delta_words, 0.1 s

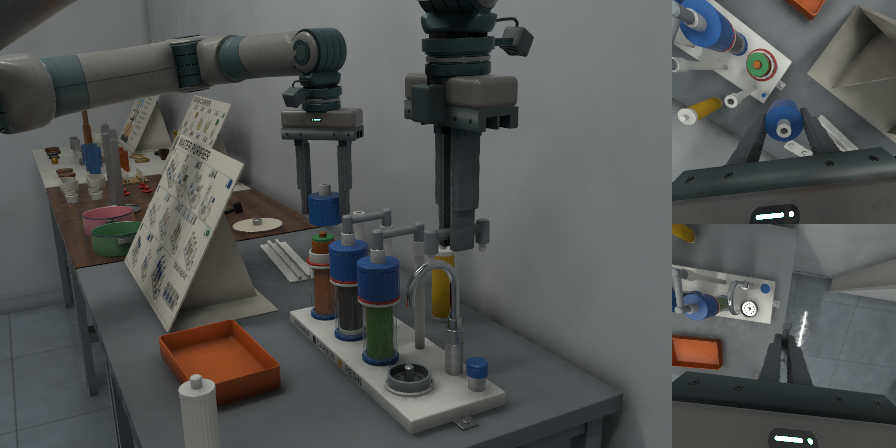R 117 214 697, 0 100 0, 44 0 -90, 10. L -29 292 1146, 0 100 0, -94 0 35, 57. Base. Camera 468, -1 27 96, 100 4 0

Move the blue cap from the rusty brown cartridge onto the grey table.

R right 0 close 9 L right 2 down 54 away 39 tipaway 0 close 10 B500500500
